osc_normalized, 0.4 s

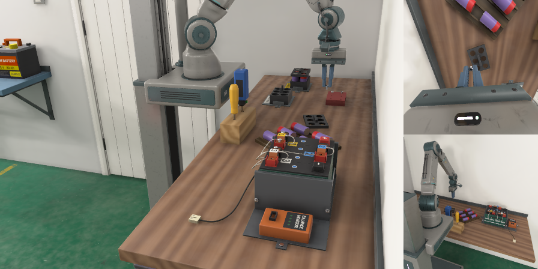R 516 36 166, 1 0 -100, -100 -1 -1, 9. Base. Camera 615 -1373 583, -35 85 -40, 93 36 -6

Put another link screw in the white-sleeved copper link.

[-0.083, -0.606, 0.030, 0.000, 0.000, 0.000, 1.00, 0.000, 0.000, 0.000]
